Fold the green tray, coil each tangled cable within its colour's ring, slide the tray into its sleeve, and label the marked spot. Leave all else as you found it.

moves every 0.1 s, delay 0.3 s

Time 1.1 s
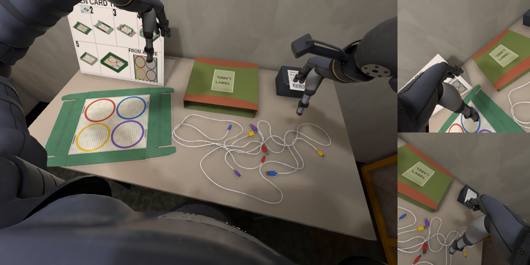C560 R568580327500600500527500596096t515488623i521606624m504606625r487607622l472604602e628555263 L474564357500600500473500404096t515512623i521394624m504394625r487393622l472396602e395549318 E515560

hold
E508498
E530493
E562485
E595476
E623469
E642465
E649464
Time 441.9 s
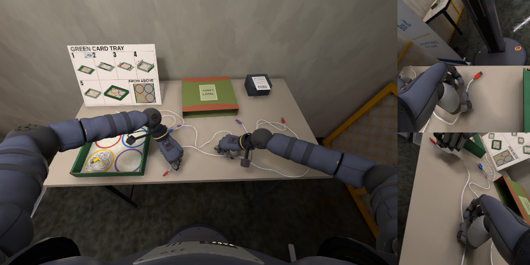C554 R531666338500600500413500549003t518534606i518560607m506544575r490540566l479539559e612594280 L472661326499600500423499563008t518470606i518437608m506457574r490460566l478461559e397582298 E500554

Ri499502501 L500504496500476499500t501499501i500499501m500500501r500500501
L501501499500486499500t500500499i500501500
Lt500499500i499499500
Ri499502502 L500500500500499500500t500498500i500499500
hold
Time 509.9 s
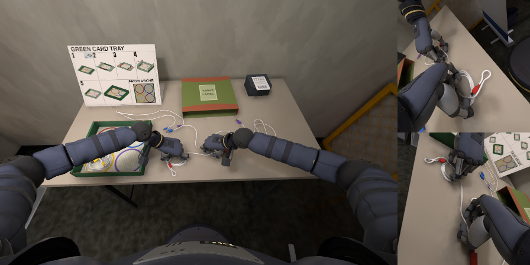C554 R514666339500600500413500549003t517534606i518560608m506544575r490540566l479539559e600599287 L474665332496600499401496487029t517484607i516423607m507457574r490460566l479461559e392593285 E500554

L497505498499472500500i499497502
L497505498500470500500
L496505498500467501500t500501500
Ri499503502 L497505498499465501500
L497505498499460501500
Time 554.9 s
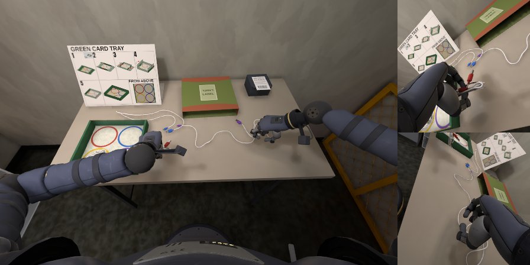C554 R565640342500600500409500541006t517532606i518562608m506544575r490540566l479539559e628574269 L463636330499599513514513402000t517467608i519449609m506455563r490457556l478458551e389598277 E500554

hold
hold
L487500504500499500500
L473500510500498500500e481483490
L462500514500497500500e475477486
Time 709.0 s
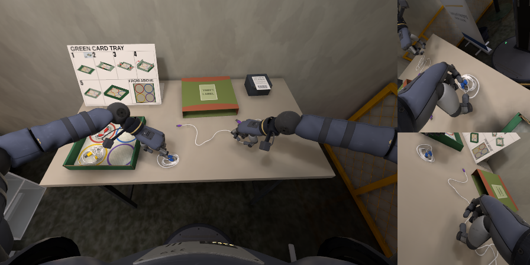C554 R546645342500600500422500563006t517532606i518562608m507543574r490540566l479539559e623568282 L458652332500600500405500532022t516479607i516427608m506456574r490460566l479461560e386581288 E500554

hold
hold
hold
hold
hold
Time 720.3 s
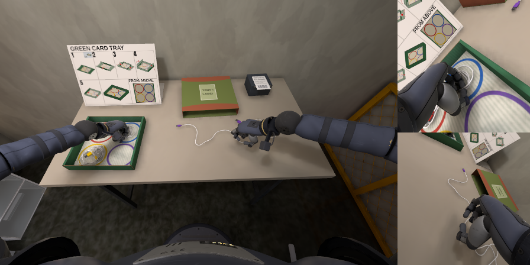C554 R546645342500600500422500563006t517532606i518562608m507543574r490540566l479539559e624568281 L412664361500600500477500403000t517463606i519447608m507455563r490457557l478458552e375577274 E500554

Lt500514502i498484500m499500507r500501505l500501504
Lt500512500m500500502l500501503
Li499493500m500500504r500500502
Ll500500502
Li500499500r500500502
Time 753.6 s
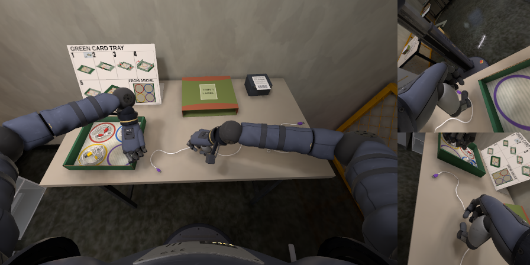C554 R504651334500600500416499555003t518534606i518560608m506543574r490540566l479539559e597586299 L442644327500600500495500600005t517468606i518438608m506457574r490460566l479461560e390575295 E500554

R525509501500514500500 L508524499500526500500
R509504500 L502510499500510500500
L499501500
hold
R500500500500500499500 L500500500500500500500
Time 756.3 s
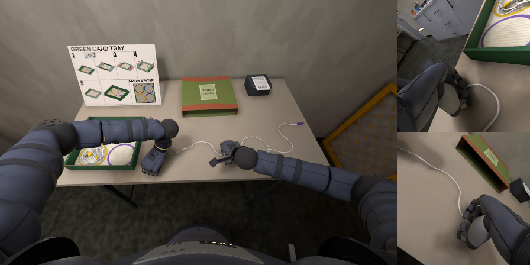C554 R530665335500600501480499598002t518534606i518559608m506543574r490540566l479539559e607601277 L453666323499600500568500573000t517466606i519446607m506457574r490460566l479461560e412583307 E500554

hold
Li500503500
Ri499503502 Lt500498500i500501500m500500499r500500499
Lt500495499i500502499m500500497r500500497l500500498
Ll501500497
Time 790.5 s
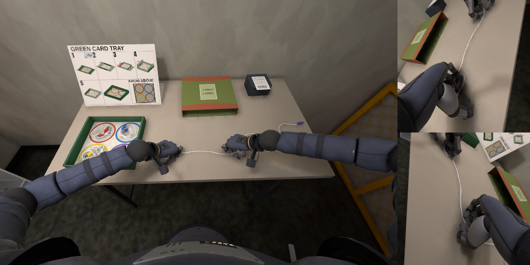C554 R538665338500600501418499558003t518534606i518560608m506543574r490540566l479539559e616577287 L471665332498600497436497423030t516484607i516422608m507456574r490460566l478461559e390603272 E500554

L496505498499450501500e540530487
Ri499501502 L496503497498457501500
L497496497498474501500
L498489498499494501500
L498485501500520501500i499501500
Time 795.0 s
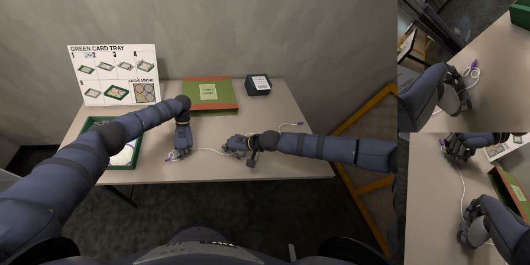C554 R538665338499600501419499558002t518534606i518560608m506543574r490540566l479539559e616578286 L480665343500600500504500600008t518470606i518436607m506457574r490460566l479461559e441589310 E500554

Li500500501
hold
Li500500502
Lt500496501i500504502
Li500504501
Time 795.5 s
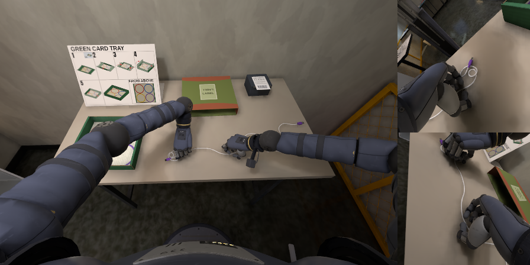C554 R538665338499600501419499558003t518534606i518560608m506543574r490540566l479539559e616578287 L480666343500600500508500600007t518469606i518437607m506457574r490460566l479461559e442590311 E500554

Lt500496500i500504501
Li500505501
Lt500498500
Li501504500
Lt500498500i501505500
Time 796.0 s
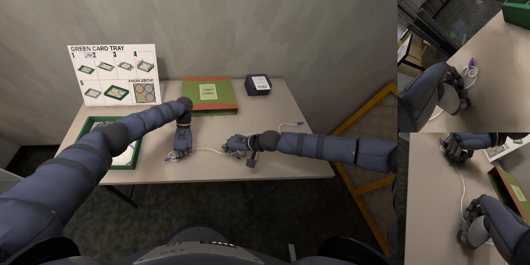C554 R538665338499600501419499558003t518534606i518560608m506543574r490540566l479539559e616578287 L480666343500600500508500600002t518465606i518440607m506457574r490460566l479461559e442590311 E500554

Lt500498500
Lt500497500i500504501
Li500503501
Lt500497500i500503500
Lt500496500i500504500
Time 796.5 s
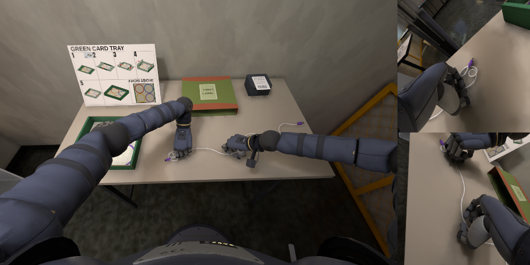C554 R538665338499600501419499558003t518534606i518560608m506543574r490540566l479539559e616578287 L480666343500600500508500600000t517462606i519446607m506457574r490460566l479461559e442590311 E500554

hold
Lt500499499i500501500
Lt501496497i501504498m500500498r500499498l500500498
Lm500500497r500500497
Lm500500497r500500497l501500497
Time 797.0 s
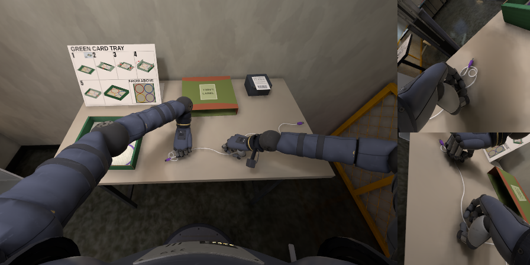C554 R538665338499600501419499558003t518534606i518560608m506543574r490540566l479539559e616578287 L480665343500600500508500600000t517461607i519447608m506457574r490460566l479461559e442590311 E500554

Lm500500497r500500497
Lm500500497r500500497l501499498
Lm500500497r500500497l500500498
Lm500500497r500500497l500500498
L496503501500496500500m500500497l500500498
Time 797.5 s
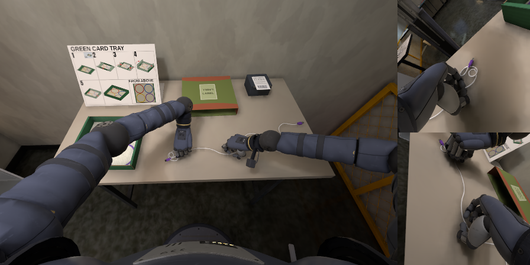C554 R538665338499600501419499558003t518534606i518560608m506543574r490540566l479539559e616578287 L480666343500600500508500600000t518461606i519448607m506456569r490460562l479461556e442590311 E500554

Ri499503502 L490503501500487500500m500500497r500499498l500499498
L483503500500477500500m500499498
L478502499500468500500l500499499e457505491
L474502498500460500500r500499499e447506485
Ri499499501 L471501497500452500500e438508476
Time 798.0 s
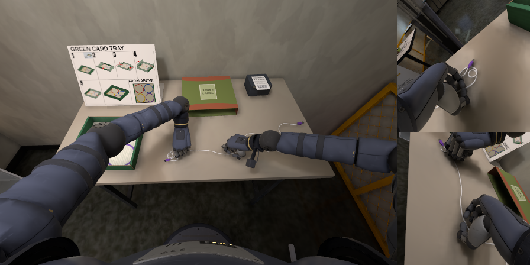C554 R538665338499600501419499558003t518534606i518561608m506543574r490540566l479539559e616578287 L477666343500600501491499600000t517461606i520448607m506456565r490459559l479460553e436591310 E500554

Ri500495500 L469501494500447500500r499499499e433509467
Ri500493499 L472502490500446500500e433508459
Ri500493499 L479501487500448499500e440505455
Ri501493499 L485501485499451499500e448501455
Ri501493499 L490500484499454499500
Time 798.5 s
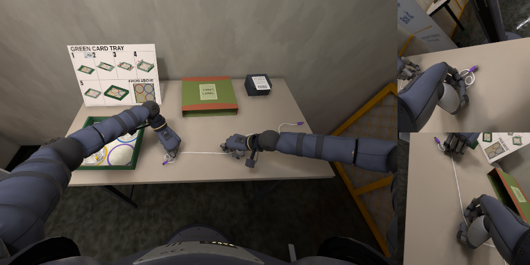C554 R537665338499600501419498558006t518534606i517565610m506543574r490540566l479539559e616578287 L467665341499600501426499567000t517459605i519448608m506455565r490458558l478459552e413594301 E500554

Ri501493498 L495501485500459500500
Ri501493498 L497501487500464500500
Ri501492497 L499501488500468500500
L500501489500471500500
L501501490500474499500
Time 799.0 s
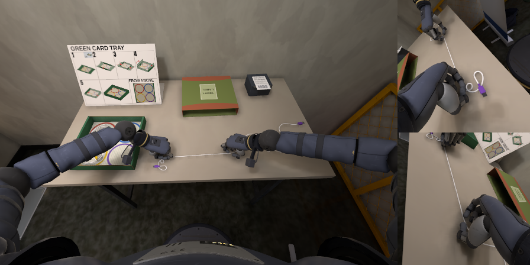C554 R537664338499600501419498558004t518534606i518562609m506543574r490540566l479539559e616578287 L462665333499600500401499485000t517458605i519447608m506455565r490458557l478459552e386593278 E500554

L501501490500475499500
L501501491500474500500
Ri500497499 L501501491500472500500
Ri500498499 L503501491500470500500
L505501492500466500500
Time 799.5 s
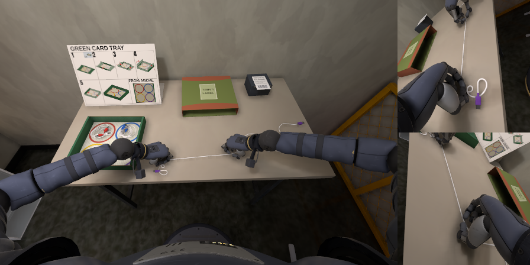C554 R538665338499600501419499558001t518534606i518558607m506543574r490540566l479539559e616578287 L462665328500600500419500441000t517458604i519447608m506455565r490458557l478459552e382596267 E500554

Ri500499500 L508501492500459500500
L510501492500453501500
L513501494500447501500
Ri499500500 L515501497501445500500
Ri499500501 L514501498501449500500e568535491
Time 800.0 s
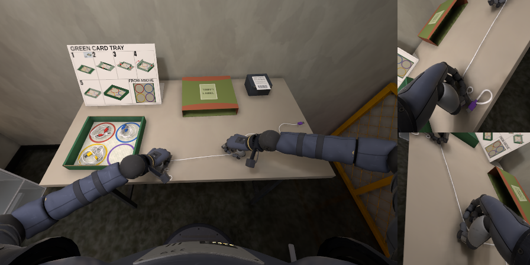C554 R538665338499600501419499558001t518534606i519558607m506543574r490540566l479539559e617578286 L465665324500600500464500407000t517459605i520448608m506455565r490458557l478459552e388607257 E500554

Ri499501501 L511500499500461501500
L506500500500480501500
Ri499501501 L502501500500493500500
L499501500
Ri499502501
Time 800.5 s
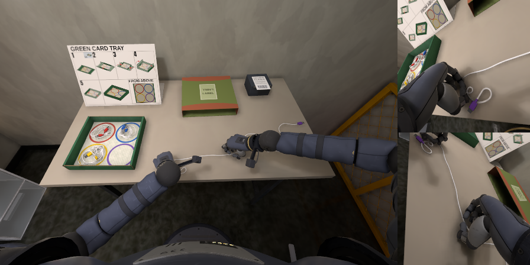C554 R538665338499600501419499558002t518534606i518558607m506543574r490540566l479539559e616578287 L471665323500600500544500410000t517459605i520448607m506455565r490458557l478459552e418627249 E500554

Ri499502502
hold
Rt500498500i498504502
R502497500500502499500i498505502
R501490500500504499500
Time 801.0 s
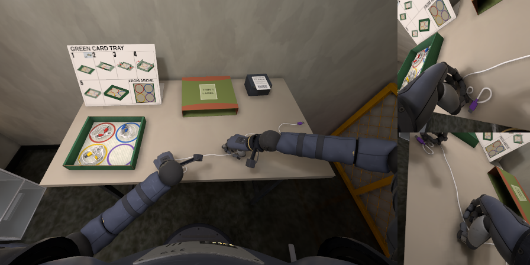C554 R538665338499600501419499558002t518534606i518559607m506543574r490540566l479539559e616578287 L471665323500600500546500411000t518459605i520448607m506455565r490458557l478459552e421628249 E500554

R499488500499511500500i499503501
R496490499499518500500i500499499
R495495499500525500500
R494497499501529500500e494524490
R493498499501530500500
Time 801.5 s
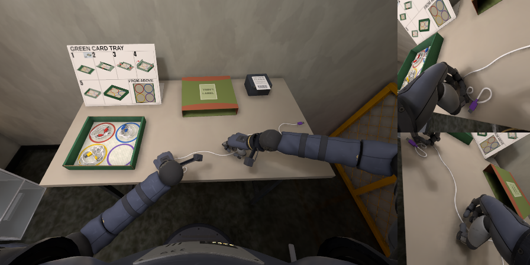C554 R538661338500600500426500567006t518532606i517563609m506543574r490540566l479539559e618579284 L471665323500600500546500411000t518459605i520449607m506455565r490458557l478459552e420628249 E500554

R493498500501529500500i500499500
R495500500500521500500
R497500500500509500500
hold
R500500500500500500500
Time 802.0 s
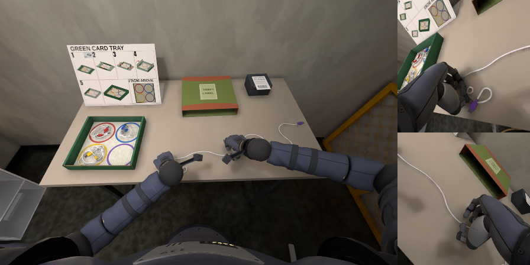C554 R535660337500600501468499595006t517532606i518562608m506543574r490540566l479539559e614590279 L471665323500600500546500411000t518459605i520449607m506455565r490458557l478459552e420628249 E500554

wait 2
Lt500499500i500501499m500500501r500500501l500500501
Lt500502501i499497500m500500502r500501504l500500503
Lt500506501i499493500m500501508l500501503
Lt500507502i499492501m500501505r500501507l501502506
Lt500507502i499492501
Lt500506502m500500502r500501503l501501503
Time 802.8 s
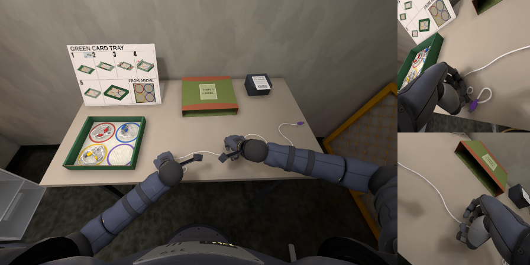C554 R534660337500600500472500596006t517532606i518562608m506543574r490540566l479539559e613593279 L471665323500600500546500411000t517459605i519448607m506456565r490459559l478459553e420628249 E500554

Lt500506502i499494501r500500501
Li499495502m500500502
Lt500505502m500500502
Lt500500501i500501500m500500501
Lt500498499i500503499m500500497r500500497l500499498
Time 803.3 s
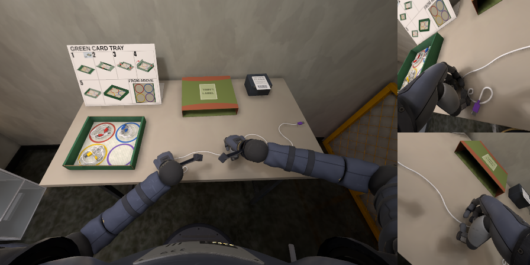C554 R534660337500600500472500596006t517532606i518562608m506543574r490540566l479539559e613593279 L471665323500600500546500411001t517465605i519441607m506457572r490460566l479461559e420628249 E500554

Ll501500497
Lt500498499m500500497r500500497l501500497
R499503501 L500498500t500498500i500502500m500500497r500500497l501499498
R496509501 L500492500500501500500m500500497l501499498
R496513501 L500486502500509500500t500502502i499498502m500500502r500500502l500500502
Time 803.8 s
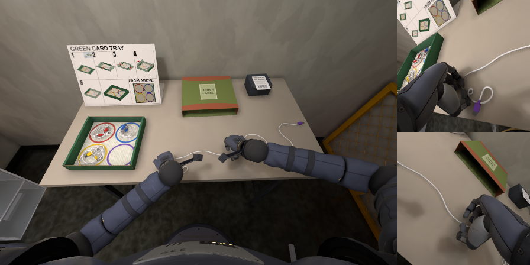C554 R534660337500600500472500596006t517532606i518562608m506543574r490540566l479539559e613593279 L471665323500600500546500411001t517465605i518442606m506457571r490460564l479461557e420628249 E500554

R498513501 L500485504500521500500r500501503l500501503
R499509500 L500488505500528500500t500502501
L499493505500529500500i500499500m500500502r500500502l500500502e466483510
L500497504500522500500m500500502e474485508
R500501500 L500499502m500500502e487492504
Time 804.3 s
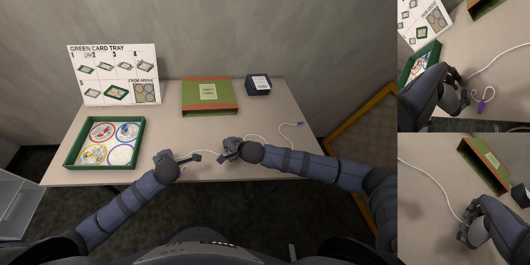C554 R533664338500600500472500596006t517532606i518562608m506543574r490540566l479539559e611595279 L471661323500600500533500406001t517465606i518441608m506457570r490460563l479461557e416626251 E500554

Lm500500502r500500501e496498500
L500500500500500500500
L500500500
hold
R500501500500496500500t500501500i500499500 L500500501500508500500t500509500i499492500
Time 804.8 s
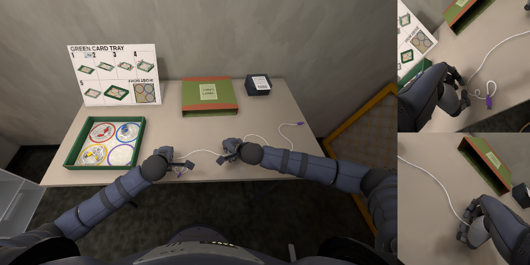C554 R533666338500600501472499596005t517532606i518561608m506543574r490540566l479539559e610596279 L471659325500600500503500400002t517466606i518440608m506457574r490460566l478461559e406621254 E500554

R500500500500490500500t500504499i500496499m500500498r500500498l500500498 L501500502500523500500t499516501i498483500
R501500500500485500500m500500497r500500497l501500497 L501500503500536500500t498514501i498484499
R500500501500483500500t500503499m500500497r500500497 L501500503499545500500t498510501
R500500501500483500500t500499501i500501501m500500502r500500502l500500502 L500500504499547500500t498505500
R500500500500484500500m500500502r500500502l500500502 L500500504499545499500i500499500
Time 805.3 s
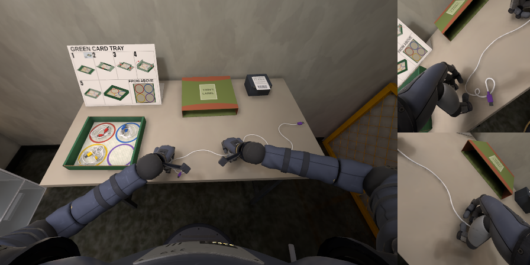C554 R533666338500600501460499592001t518535605i518559607m506543572r490540564l479539558e612593280 L472659326499600500473500404023t517479607i517426608m506457574r490460566l479461559e398616257 E500554

R500500500500484500500i500502501m500500502r500500502e503484510 L501499503499541499500t501501499
R499500500499484500500m500501501r500500501l500500501 L501499503500537500500
R500501500499484500500i499501501 L501499502500535500500t501500500
R500501500500483500500i499501501 L501500502499535500500
R500500500500487500500m500500501 L501500502499537500500
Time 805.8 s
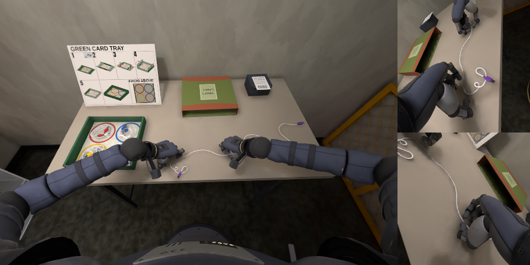C554 R533666338500600501436500577002t518534606i519559608m506543573r490540565l479539559e614587283 L472659327498600500416499445029t516484607i516422607m506457574r490460566l479461559e388602269 E500554

R500501500500494500500 L502500501499539500500
L502499501500543501500
L502499500500548501500
L501500500500551501500
L501501500501552501500
